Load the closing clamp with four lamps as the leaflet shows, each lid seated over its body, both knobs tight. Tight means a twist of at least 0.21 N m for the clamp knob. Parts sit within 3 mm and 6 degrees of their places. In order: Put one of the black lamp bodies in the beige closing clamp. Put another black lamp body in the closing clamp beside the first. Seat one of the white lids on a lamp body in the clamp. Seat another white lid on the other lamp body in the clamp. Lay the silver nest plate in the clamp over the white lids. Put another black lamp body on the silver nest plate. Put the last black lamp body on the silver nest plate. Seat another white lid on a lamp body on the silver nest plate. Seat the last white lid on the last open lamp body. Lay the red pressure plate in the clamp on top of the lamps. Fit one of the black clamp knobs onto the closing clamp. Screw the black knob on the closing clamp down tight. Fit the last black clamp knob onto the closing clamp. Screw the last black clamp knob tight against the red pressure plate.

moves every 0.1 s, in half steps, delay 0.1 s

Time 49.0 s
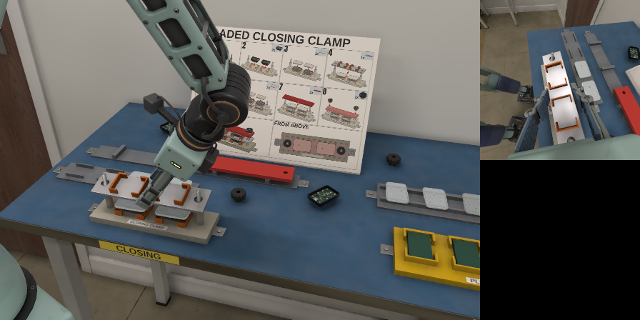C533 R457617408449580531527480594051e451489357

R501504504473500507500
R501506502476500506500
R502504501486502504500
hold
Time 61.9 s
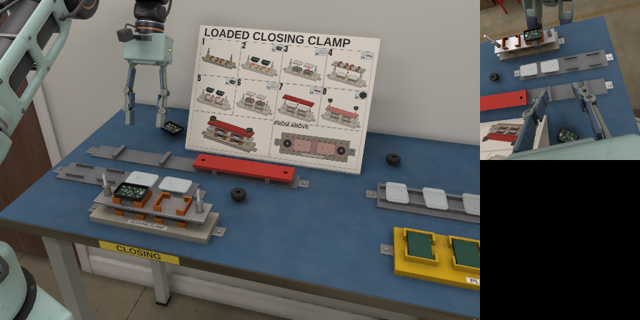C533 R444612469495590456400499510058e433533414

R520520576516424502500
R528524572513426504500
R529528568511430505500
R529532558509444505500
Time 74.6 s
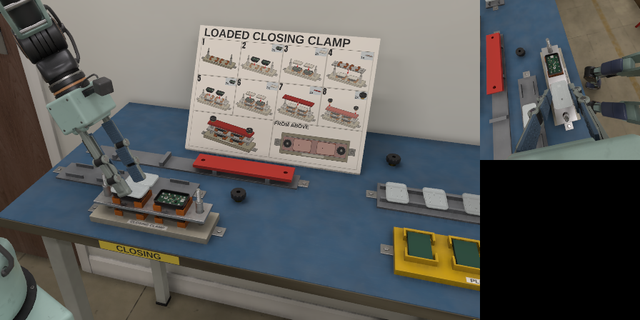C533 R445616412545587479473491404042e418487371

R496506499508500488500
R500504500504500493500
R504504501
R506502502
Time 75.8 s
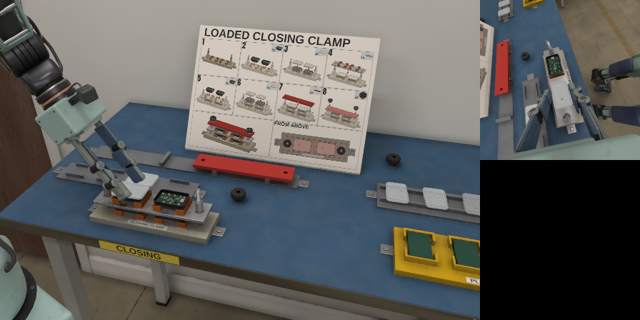C533 R445617412554583485473500404042e415488371

hold
hold
hold
hold
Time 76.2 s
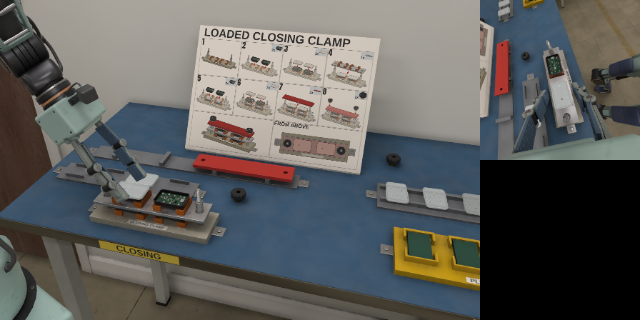C533 R445617412554583485473500404057e415488371

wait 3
R502492501
R501480504
R499470518
R497468539
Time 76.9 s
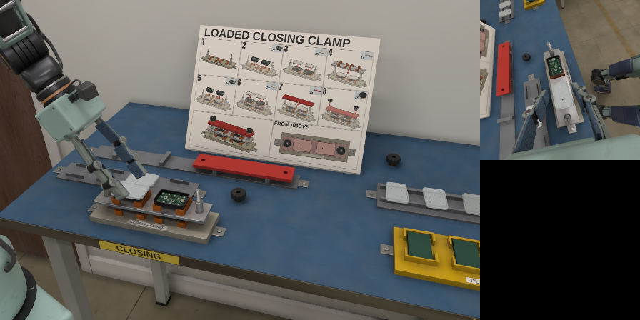C533 R445615413554583485473500404058e416487370

R499482564
R497502578498500499500
R496520582
R496532574
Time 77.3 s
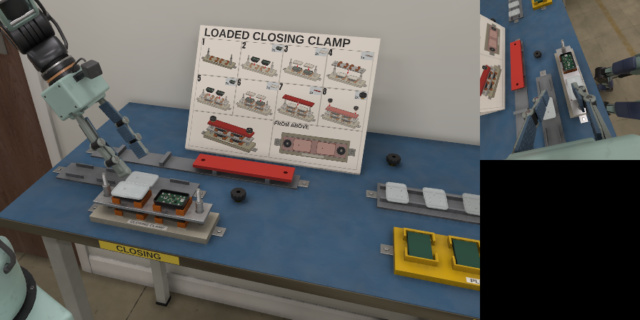C533 R444611425554583484473499404058e416490376

R498540553
R499542535
R499532518
R498520506
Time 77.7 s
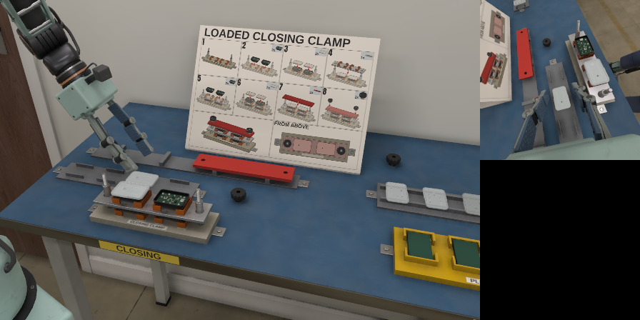C533 R443619438554583483472499404058e415498388

R500510500
R500504500
hold
hold
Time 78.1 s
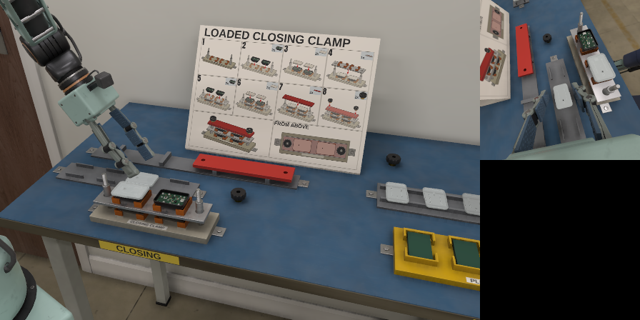C533 R443622439554583484473499404057e415500390

R500506500
R500516500
R502526501
R500528500
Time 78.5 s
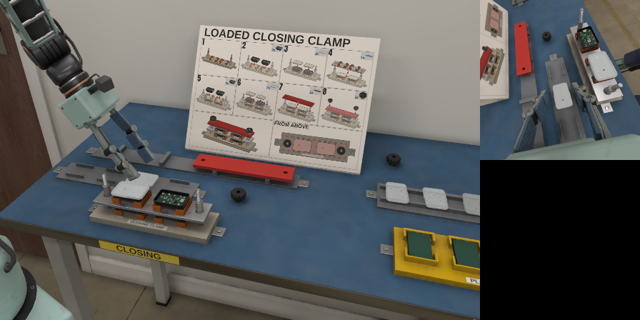C533 R443624439554583484473499404057e415500391

R500524500
R500516500500500500480
R501510498
hold
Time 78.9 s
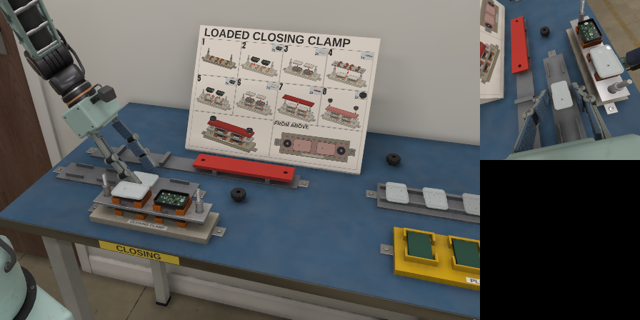C533 R443629439554583484473499404054e415503394

hold
hold
hold
R500500500500500500494
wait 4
R500488500
R501474498
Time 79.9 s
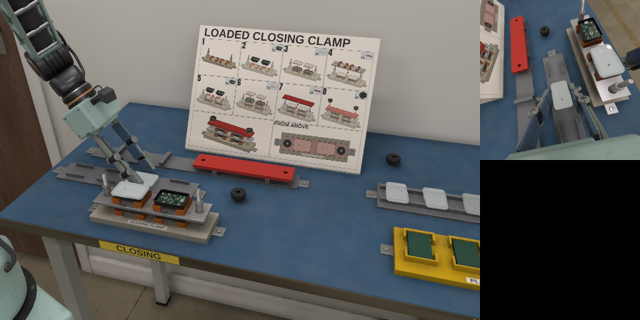C533 R444629439554583484473499404043e415503394

R505454491499500502500
R513442483
R527438464496500505500
R540442445496500507500
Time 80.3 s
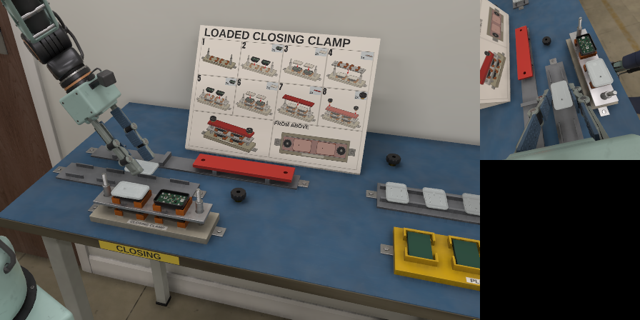C533 R445620437553583484473499404042e416498388

R552454434496502507500
R556468426494502507500
R556484424493500509500
R553496428493500509500
